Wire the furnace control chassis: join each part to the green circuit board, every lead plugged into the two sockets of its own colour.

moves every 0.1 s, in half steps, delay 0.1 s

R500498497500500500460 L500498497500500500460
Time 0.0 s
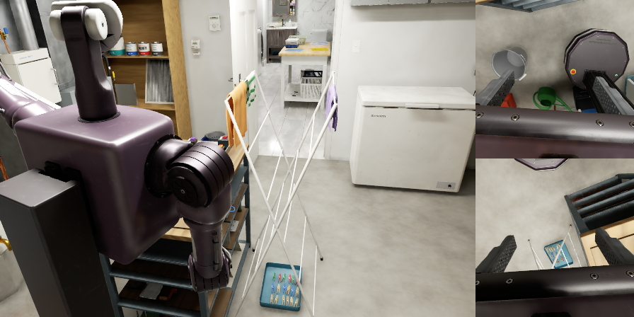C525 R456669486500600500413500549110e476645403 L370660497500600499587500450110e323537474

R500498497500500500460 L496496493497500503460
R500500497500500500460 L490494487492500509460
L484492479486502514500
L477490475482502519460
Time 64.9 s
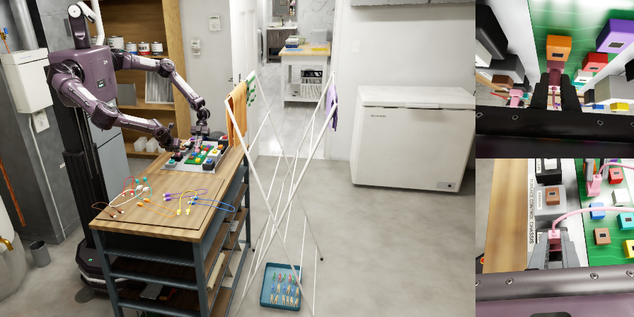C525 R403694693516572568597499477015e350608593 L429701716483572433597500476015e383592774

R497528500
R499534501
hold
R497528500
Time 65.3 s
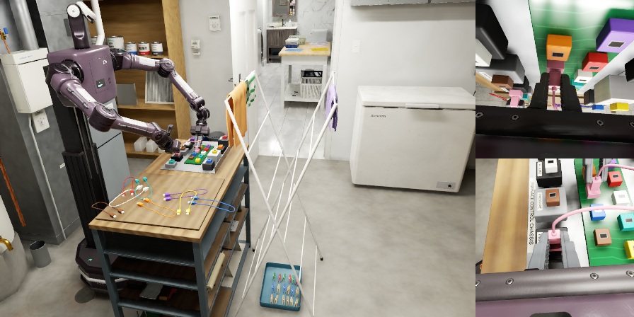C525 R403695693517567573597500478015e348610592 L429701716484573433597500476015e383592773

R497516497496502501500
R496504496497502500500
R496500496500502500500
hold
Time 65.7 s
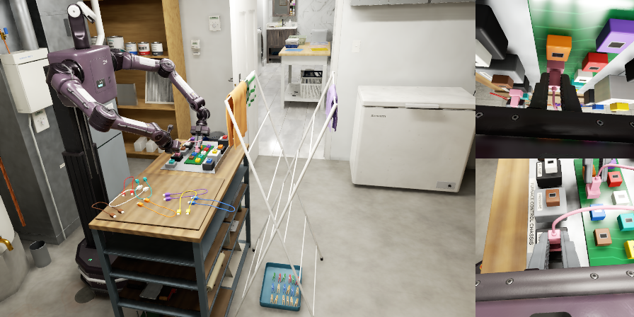C525 R403695693517567573597500477015e348610591 L429701716483572433597500476015e383592774

hold
R497498497 L497498500
R497496497 L497496500500500500500
hold
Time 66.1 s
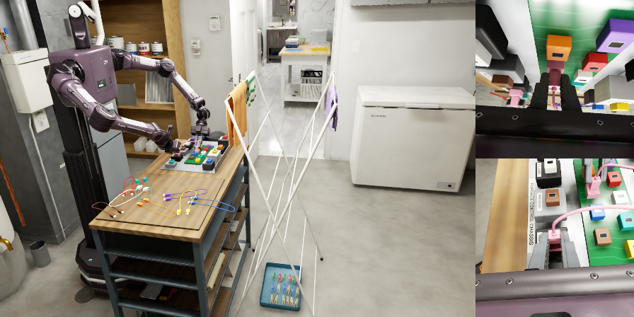C525 R403695693517566573597500477015e348610591 L429701716483572433597500476015e383591774

hold
R496498496 L497498500
R496500496500500500514 L497500500500500500514
hold
hold
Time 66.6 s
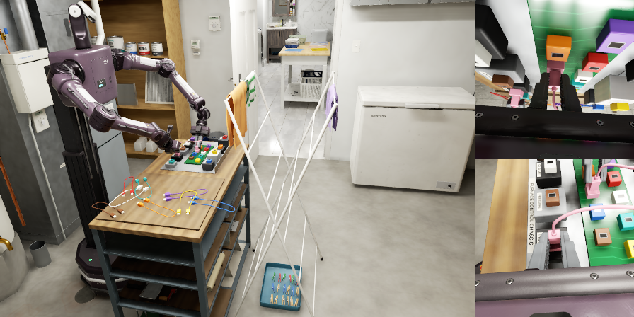C525 R403695693518566573597500477015e348610591 L429701716483572433597500476015e383591774

hold
R499500499
hold
R499498499 L496496499
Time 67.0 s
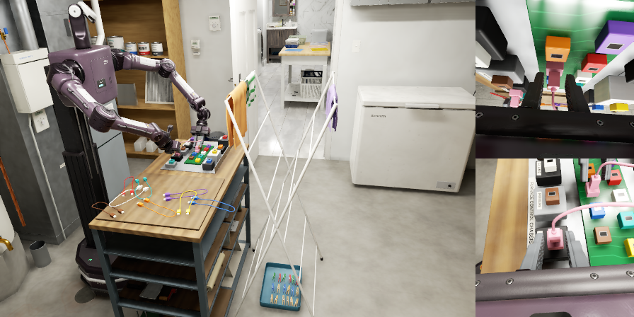C525 R403695693517567573597500477029e347610591 L429701716483572433597500476029e383592773

R496486493 L497482503
R494470489 L499466507
R493452487 L497444509
R494438489 L497426506
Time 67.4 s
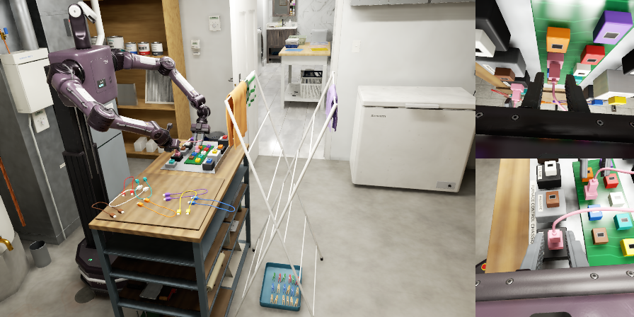C525 R403689691517567572597500477029e347607587 L429694717483572433597500476029e382586777

R496428493 L499416504
R496426496 L497414503500500500500
R497426497 L497412503
R497428497 L496414501
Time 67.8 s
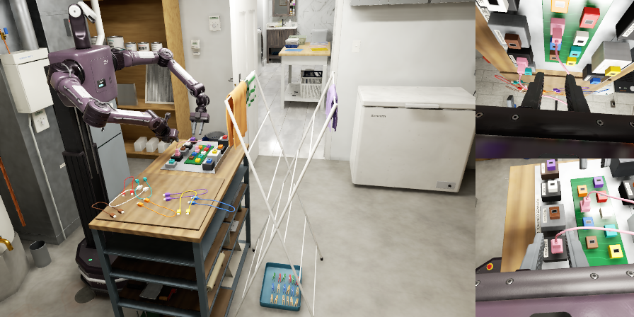C525 R402675690517567572597500477029e347602583 L429678718483572433597500476029e379577783

R497440497 L496428499
R497456497 L497448497
R499478499 L497472497
R497492500
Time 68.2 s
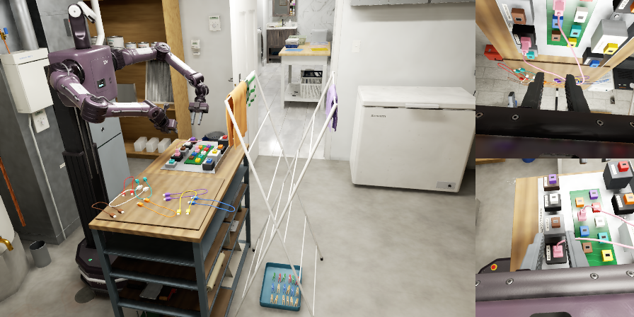C525 R402664690518567572597500477029e347596580 L429664718483572433597500476029e376569788

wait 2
L496498499
hold
R497502497
hold
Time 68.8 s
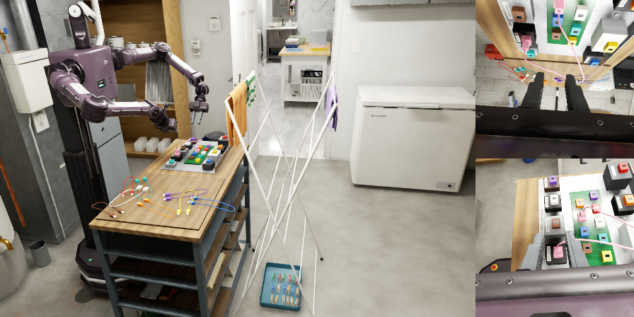C525 R402663690517567573597500477029e347596580 L429663718483572433597500476029e376569788

hold
hold
B500497499
B501487495
B502473489
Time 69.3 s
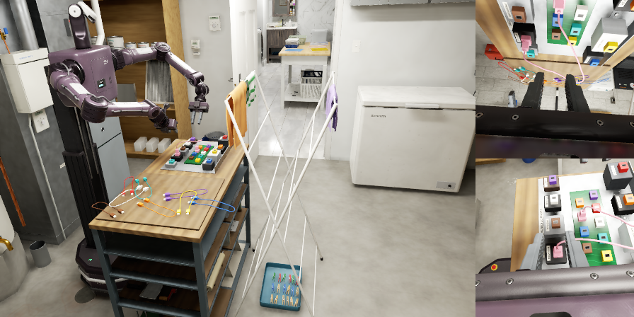C525 R402664689517567572597500477029e346596577 L430664718483572432597500476029e376569785

B502460483
B502451477
B502444474
B503441474
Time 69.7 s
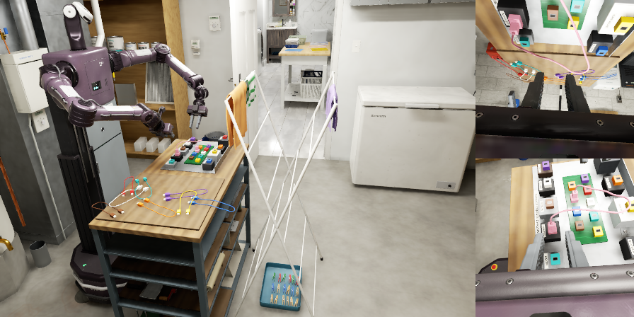C525 R400664668521567571596500472029e337596560 L428664696480572433596500471029e377569768

B503443476
B503449478
B502457481
B501468485
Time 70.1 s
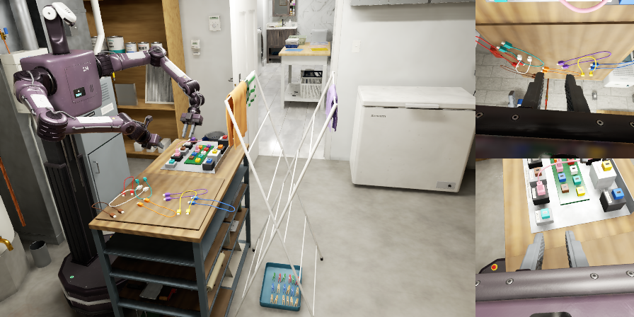C525 R392664632527566570593500464029e321596528 L423663656474572436593500463029e378569731

B501480491
hold
hold
hold
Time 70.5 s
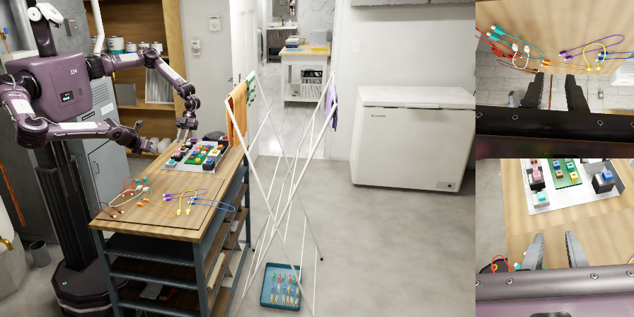C525 R389663621529566569593500462029e319596523 L420663645473572436592500461029e379569723

hold
hold
R490496490501500499500
hold
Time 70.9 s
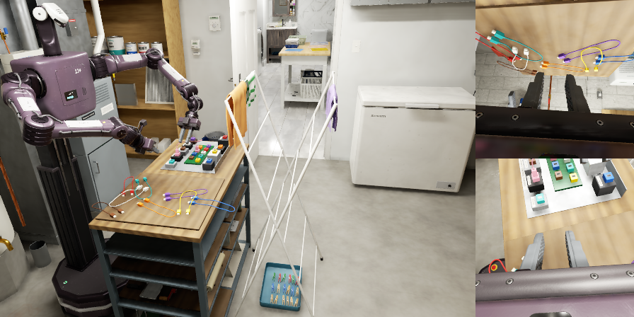C525 R391664624528567569593500462029e319596524 L422664648473572436592501462029e379569724

hold
hold
hold
R492494500504508513500 L486494497506498500500
